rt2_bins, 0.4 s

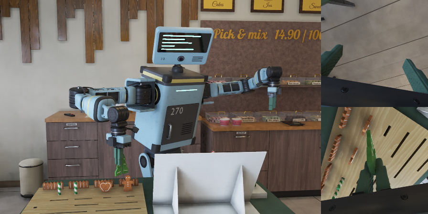R 252 -550 976, 0 -1 -100, 99 13 0, 7. L 415 431 1151, 0 -1 -100, -35 94 0, 110. Base. Camera 1323 -1241 1367, -75 65 -12, 66 76 0

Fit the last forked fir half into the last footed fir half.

0 166 193 139 128 128 185 237 128 128 128 128 128 128 0 128 128 128
